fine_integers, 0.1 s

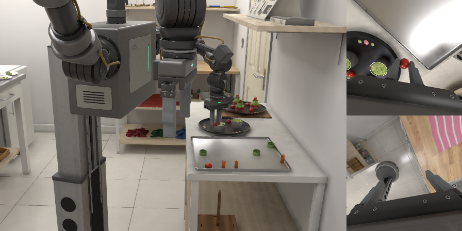R 386 -507 1302, 0 0 -100, 0 -100 0, 110. L 323 514 958, 0 0 -100, -70 -72 0, 25. Base. Camera 542 -1146 1521, -24 92 -30, 97 25 2
38627,-50707,130199,-31405,2,2,11000,32340,51361,95826,29080,-11830,8,2525,0,0,0

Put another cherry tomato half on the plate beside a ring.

38629,-50725,130191,-31415,0,-5,11000,30737,57274,95806,29119,-11848,6,2446,1,1,-2
